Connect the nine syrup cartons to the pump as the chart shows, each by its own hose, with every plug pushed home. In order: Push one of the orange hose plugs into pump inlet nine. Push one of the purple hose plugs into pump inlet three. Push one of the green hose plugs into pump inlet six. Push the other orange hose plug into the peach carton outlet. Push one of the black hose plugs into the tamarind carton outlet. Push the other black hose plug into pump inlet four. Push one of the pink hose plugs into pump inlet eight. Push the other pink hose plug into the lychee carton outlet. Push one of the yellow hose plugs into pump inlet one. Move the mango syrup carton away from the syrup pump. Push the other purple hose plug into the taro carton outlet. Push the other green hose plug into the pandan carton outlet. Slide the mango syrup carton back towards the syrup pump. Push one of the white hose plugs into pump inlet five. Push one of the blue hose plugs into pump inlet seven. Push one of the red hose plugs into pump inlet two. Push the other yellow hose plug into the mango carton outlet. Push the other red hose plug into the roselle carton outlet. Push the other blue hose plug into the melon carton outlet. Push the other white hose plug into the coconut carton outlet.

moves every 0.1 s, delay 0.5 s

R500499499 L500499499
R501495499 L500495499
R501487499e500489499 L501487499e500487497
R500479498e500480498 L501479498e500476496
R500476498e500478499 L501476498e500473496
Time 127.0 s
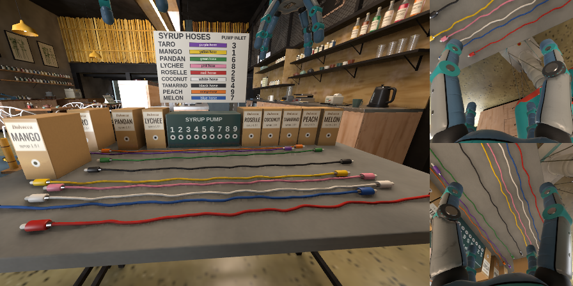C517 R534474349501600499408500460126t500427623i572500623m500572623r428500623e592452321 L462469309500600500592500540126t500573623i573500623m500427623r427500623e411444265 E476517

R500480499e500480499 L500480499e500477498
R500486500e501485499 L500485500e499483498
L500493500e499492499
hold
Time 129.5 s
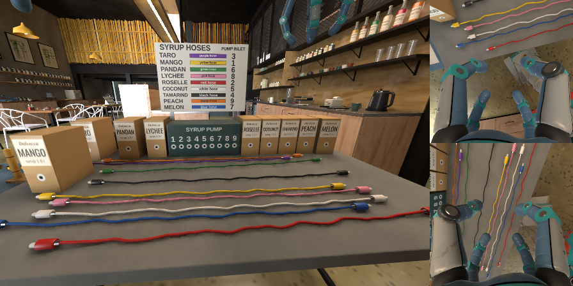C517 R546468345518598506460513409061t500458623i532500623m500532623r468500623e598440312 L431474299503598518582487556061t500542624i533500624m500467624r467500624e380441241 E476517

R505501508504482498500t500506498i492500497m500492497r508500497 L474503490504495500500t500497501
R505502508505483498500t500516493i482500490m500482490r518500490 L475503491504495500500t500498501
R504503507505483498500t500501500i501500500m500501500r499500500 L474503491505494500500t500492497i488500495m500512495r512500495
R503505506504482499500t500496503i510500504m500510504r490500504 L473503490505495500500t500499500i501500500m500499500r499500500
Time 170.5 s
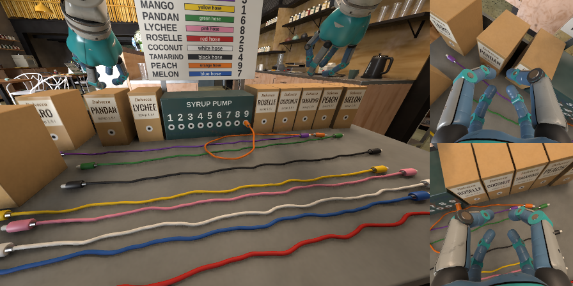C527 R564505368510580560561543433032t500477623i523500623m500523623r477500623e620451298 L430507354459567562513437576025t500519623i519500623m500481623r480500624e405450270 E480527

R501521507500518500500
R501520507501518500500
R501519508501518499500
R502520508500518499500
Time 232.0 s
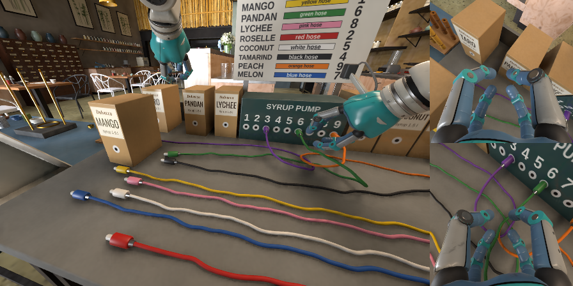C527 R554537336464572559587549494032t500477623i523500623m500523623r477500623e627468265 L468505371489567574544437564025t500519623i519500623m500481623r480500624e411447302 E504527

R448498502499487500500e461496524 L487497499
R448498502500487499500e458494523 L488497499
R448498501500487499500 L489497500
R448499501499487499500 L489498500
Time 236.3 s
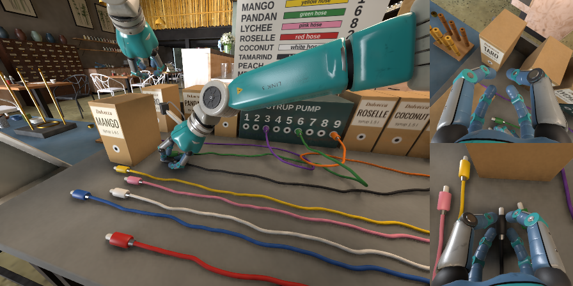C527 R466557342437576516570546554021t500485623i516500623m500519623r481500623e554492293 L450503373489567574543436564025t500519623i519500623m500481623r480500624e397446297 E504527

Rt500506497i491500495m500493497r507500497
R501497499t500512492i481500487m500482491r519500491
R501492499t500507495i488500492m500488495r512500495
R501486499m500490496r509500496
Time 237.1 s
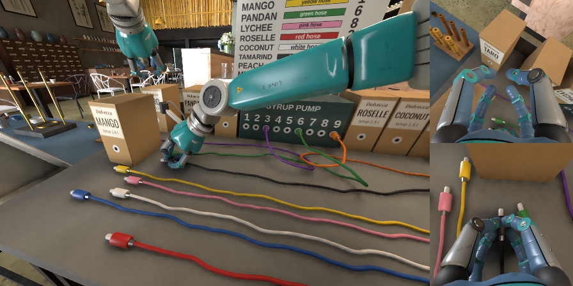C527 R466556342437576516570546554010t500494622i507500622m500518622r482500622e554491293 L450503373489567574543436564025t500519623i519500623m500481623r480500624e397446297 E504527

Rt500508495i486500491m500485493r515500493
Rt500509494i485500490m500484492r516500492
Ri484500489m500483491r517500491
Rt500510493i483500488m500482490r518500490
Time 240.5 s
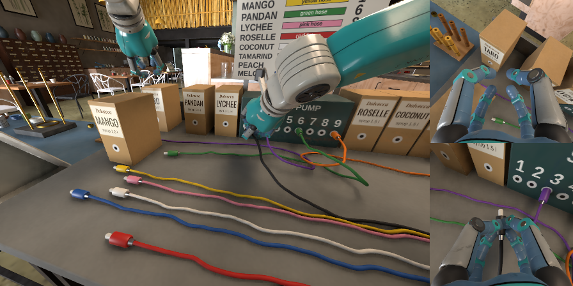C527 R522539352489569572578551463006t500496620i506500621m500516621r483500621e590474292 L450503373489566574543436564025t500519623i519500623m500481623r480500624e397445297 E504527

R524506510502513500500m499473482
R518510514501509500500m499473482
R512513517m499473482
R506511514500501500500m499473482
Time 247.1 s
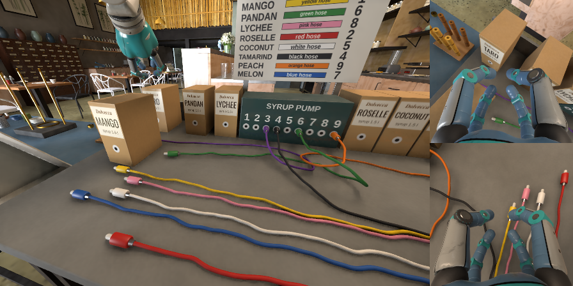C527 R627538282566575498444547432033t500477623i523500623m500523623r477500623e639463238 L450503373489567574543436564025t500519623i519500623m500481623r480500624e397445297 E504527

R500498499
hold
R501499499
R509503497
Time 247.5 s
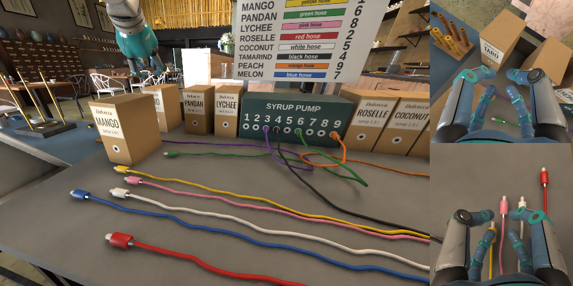C527 R636546274563576485431546444033t500477623i523500623m500523623r477500623e640465235 L450503373489567574543436564025t500519623i519500623m500481623r480500624e397445297 E504527

R516508495
R519510494500501500500
R517511495
R511510497
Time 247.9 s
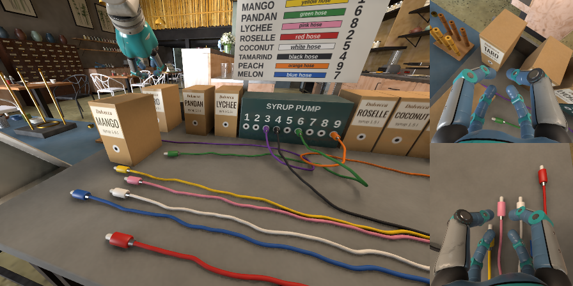C527 R636547273563576484430546445033t500477623i523500623m500523623r477500623e640465235 L450503373489567574543436564025t500519623i519500623m500481623r480500624e397445297 E504527

R504509498
R501509499
R500508500
R500504499
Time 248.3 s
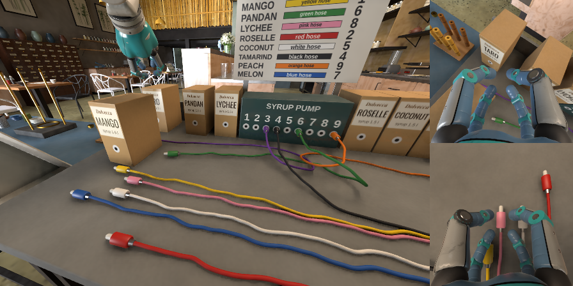C527 R644552271562576483430546445033t500477623i523500623m500523623r477500623e641465232 L450503373489567574543436564025t500519623i519500623m500481623r480500624e397445297 E504527

R500501499
hold
Rm500502501r498500501
Rt500503500i497500500m500499501r502500501
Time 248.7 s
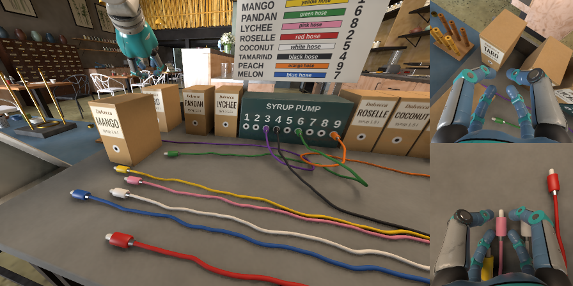C527 R645556271563576484430546445032t500477623i523500623m500523623r477500623e641468233 L450503373489567574543436564025t500519623i519500623m500481623r480500624e397445297 E504527

Rt500504500i496500500m500498501r503500501
Rt500504501m500497501r504500501
Rt500504500i496500500m500502500r499500500
Rt500505500i496500500m500502500
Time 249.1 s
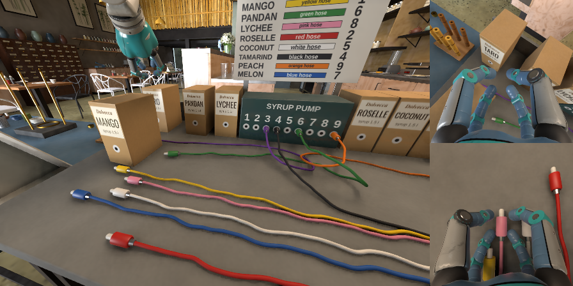C527 R645557271563576484430546445032t500477623i523500623m500522622r478500622e641468233 L450503373489567574543436564025t500519623i519500623m500481623r480500624e397445297 E504527

Rt500505500i496500500
Rt500505500i496500500m500502501
Rt500505500i495500500
Rt500505500i495500500
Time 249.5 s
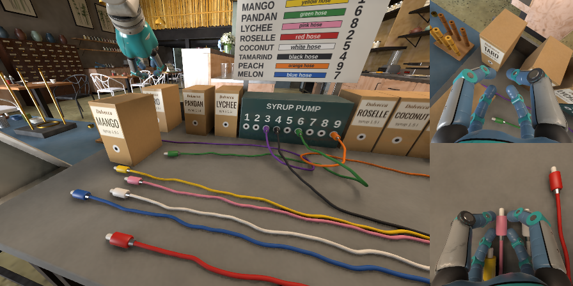C527 R645557271562576484430546445025t500481623i520500623m500520623r481500623e641468233 L450503373489567574543436564025t500519623i519500623m500481623r480500624e397445297 E504527

Rt500505500i495500500
Rt500505500i495500500
Rt500500499i495500500
R499499499t500502499i498500499m500500501r501500500
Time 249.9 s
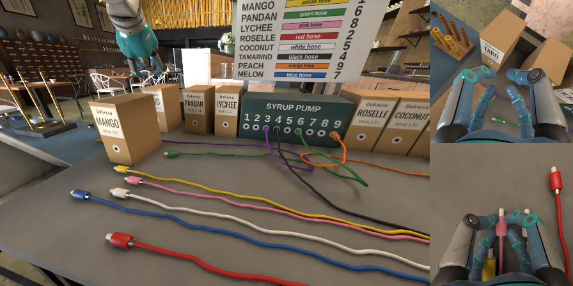C527 R645557271563576484430546445019t500488623i515500623m500520622r480500622e641468233 L450503373489567574543436564025t500519623i519500623m500481623r480500624e397445297 E504527

R499496499t500507496i492500495m500492497r508500497
R500492499
R500485499t500507497i493500496m500491496r509500497
R500479499t500506497i492500496m500491496r508500497
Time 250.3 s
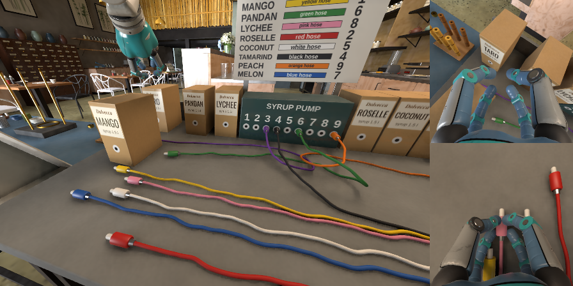C527 R645557271563576484430546445016t500491624i510500624m500520623r480500623e641468233 L450503373489567574543436564025t500519623i519500623m500481623r480500624e397445297 E504527

R500474499t500507496i491500495m500490495r509500496
R500473499t500508495i490500494m500488494r510500495
R500482499i489500493m500487494r511500494
Rt500509495i488500493m500486494r512500494
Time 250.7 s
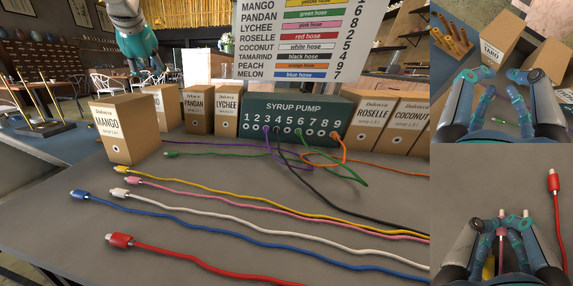C527 R645555271562576484430546445012t500493622i507500622m500519622r482500622e641467233 L450503373489567574543437564025t500519623i519500623m500481623r480500624e397445297 E504527

Rt500509494i487500492m500485493r513500494
Rt500510494i486500491m500484492r514500493
Rt500511493i485500490m500483491r515500492
Ri484500489m500482490r517501491
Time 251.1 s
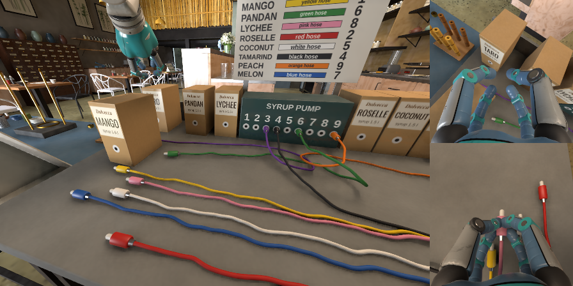C527 R645545271562576484430546445011t500494622i507500621m500519622r482500622e641462229 L450503373489566574543436564025t500519623i519500623m500481623r480500624e397445297 E504527

Rt500512492i483500489m500481490r518501491
Rt500513491i482500487m500480488r519501490
Rt500514491i481500487m500479488
Rt500514490i480500485m500478487r521501488
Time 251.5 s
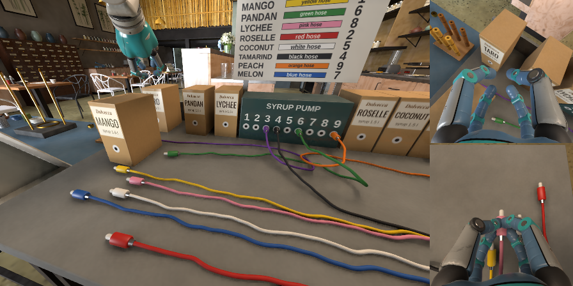C527 R645544270562576484430546445010t500495622i506500621m500518622r483500621e641461228 L450503373489567574543436564025t500519623i519500623m500481623r480500624e397445297 E504527

Rt500515490i479500485m500477487r522501488
Rt500516489i478500483m500476485r523501486
Ri477500483m500475485r524501486
Rt500517488i476500482m500474484r524501485
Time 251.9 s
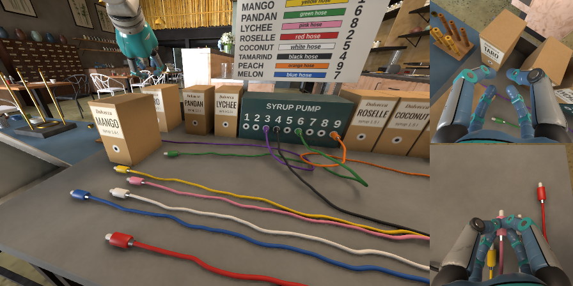C527 R645544270562576484430546445009t500495621i506500621m500518622r483500621e641461228 L450503373489567574543436564025t500519623i519500623m500481623r480500624e397445297 E504527

R500498500t500517487i475500480m501473482r525501484
R498493505500497500500t500518486i474500479m501472481r526501483
R496486514499493499500r527501483
R494479522499489498500m501472481r527501483
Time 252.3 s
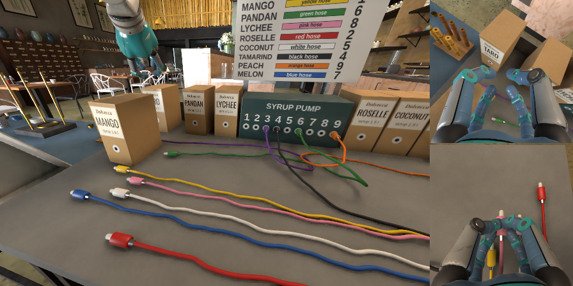C527 R645545270562576484430546445008t500496621i506500621m500518621r483500621e641461228 L450503373489567574543436564025t500519623i519500623m500481623r480500624e397445297 E504527

R491476528499485498500m501472481r526501483e497495510
R488477531498483498500m501472481r526501483
R486478532498483497500m501472481r526501483
R484481532499483497500m501472481r526501483
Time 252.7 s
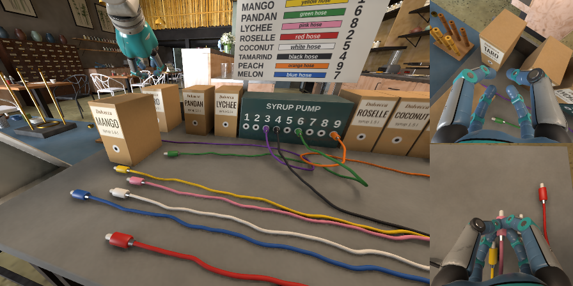C527 R645543272563576485432546443008t500496621i506500621m500517621r484500621e641461228 L450503373489567574543436564025t500519623i519500623m500481623r480500624e397445297 E504527

R482485532499483497500m501472481r526501483
R479488532499483497500m501472481r526501483
R477490532499483497500m500473482r527500482
R475493532499483496500
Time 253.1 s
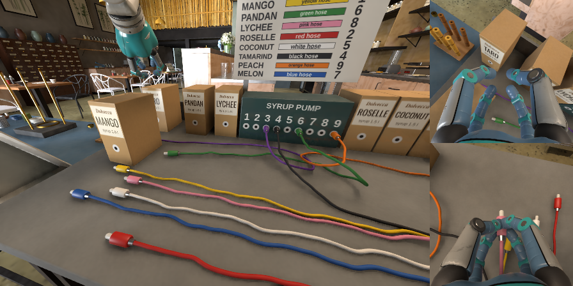C527 R641533285567574498448546428008t500496621i506500621m500517621r484500621e640459232 L450503373489567574543436564025t500519623i519500623m500481623r480500624e397445297 E504527

R474495532500483497500t500512492i481500487m500481489r519500489
R473497532500483497500t500510494i484500489m500483491r517500491e490504524
R472498531500484497500
R471499531500483497500t500511493i483500489
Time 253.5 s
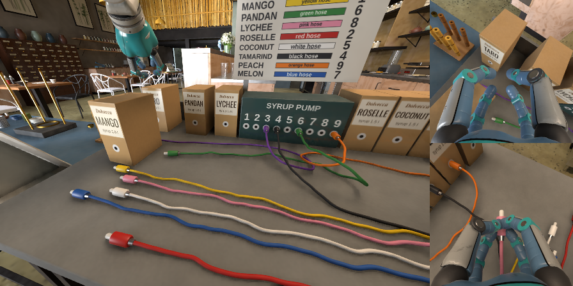C527 R631528302569571517473546415007t500496620i506500621m500517621r484500621e638461243 L450503373489567574543436564025t500519623i519500623m500481623r480500624e397445297 E504527

R471500530500483497500
R471502529500483497500
R470503528501483497500
R470505528501483497500
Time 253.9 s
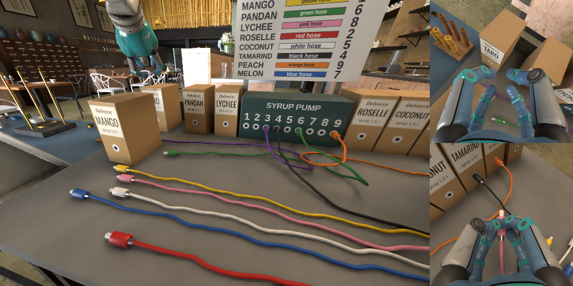C527 R619526317566567533498546411008t500496621i506500621m500517621r484500622e633463253 L450502373489567574543437564025t500519623i519500623m500481623r480500624e397445297 E504527

R470506527501483497500
R469506526501483497500e487506517
R469507525502483497500e484505518
R467511520502483497500e486509515
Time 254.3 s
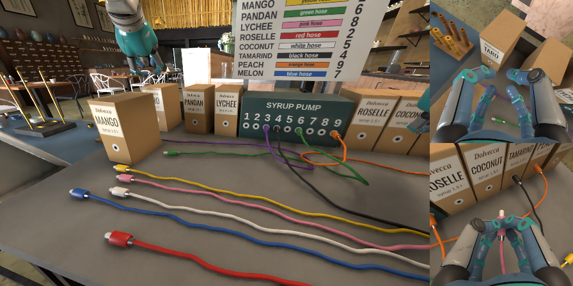C527 R606528331558565549523545414008t500496621i506500621m500517621r483500622e628467263 L450502373489567574543436564025t500519623i519500623m500481623r480500624e397445297 E504527

R465515512502483497500t500513492i481500487m500480489r520500489e487512513
R468519508501484497500t500516489i477500483m500476486r524500485
R474520509501486498500t500511492i483500488m500482490r517500490
R485519512501491499500t500512492i481500487m500480489r520500489
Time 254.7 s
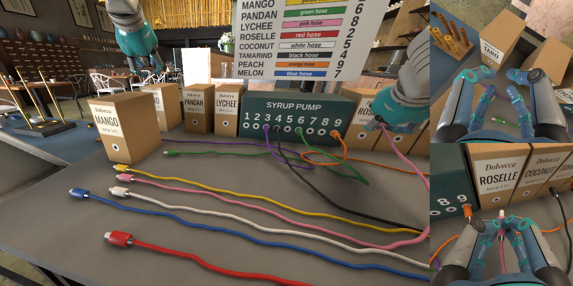C527 R592532343547561564546545423008t500496621i506500621m500517621r483500622e622471271 L450503372489567574543437564025t500519623i519500623m500481623r480500624e397445297 E504527

R496517516501496500500t500515489i477500482m500476485r524500485
R501512513t500514490i479500485m500478487r522500487
R501504506t500512492i481500487m500480489r520500489
Rt500515489i477500482m500476485r524500485
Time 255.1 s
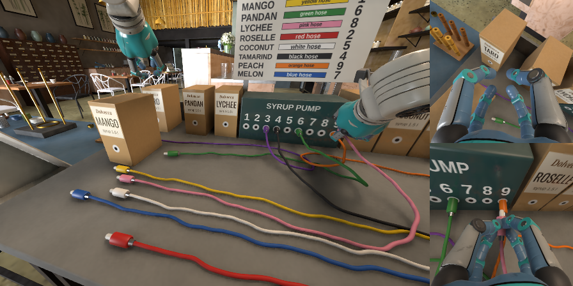C527 R578541349533558574565544437007t500496621i506500621m500517621r484500622e617477276 L450503373489567574543437564025t500519623i519500623m500481623r480500624e397445297 E504527

Rt500518486i474500478m500472481r527500481
hold
R501498500499500500500t500517487
R501498503497500501500
